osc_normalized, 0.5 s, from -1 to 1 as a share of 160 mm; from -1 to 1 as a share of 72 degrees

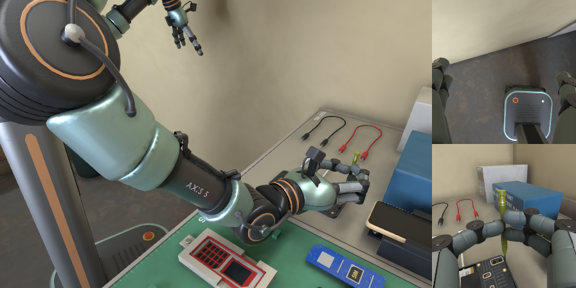R 372 -510 87, 100 -7 -2, -7 -100 1, 0, tips 0 -9 129, 12 7 132, -12 7 132. L 440 241 161, 37 0 -93, 0 -100 0, 126, tips 0 75 145, 12 -74 147, -12 -74 147. Base. Camera -73 -733 398, 47 72 -51, 84 -54 0

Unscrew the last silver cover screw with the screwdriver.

[-0.017, -0.023, 0.007, 0.003, -0.004, -0.555, 1.00, 0.000, -0.004, 0.006, 0.000, 0.000, 0.000, 0.000, 0.000, 0.000, -0.002, 0.002, 0.000, 0.000, 0.000, 0.000, -1.00, 0.000, 0.000, 0.000, 0.000, 0.000, 0.000, 0.000, 0.000, 0.000, 0.000, 0.000, 0.000]
